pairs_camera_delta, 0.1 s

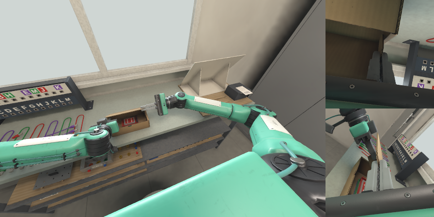R -100 0 555, -95 22 -22, -20 -97 -11, 2. L -284 65 570, -29 -26 92, -94 26 -22, 2. Base. Head -20 45. Camera 1355, 0 -70 -71

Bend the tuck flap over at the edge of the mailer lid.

R: position x=-1 y=+1 z=+1 rotation rx=+0.0 ry=+0.1 rz=+0.0 grip=+1 | L: position x=+0 y=+0 z=+0 rotation rx=+0.1 ry=+0.0 rz=+0.0 grip=+1 | base forward=+0 left=+0 turn_left=+0.0
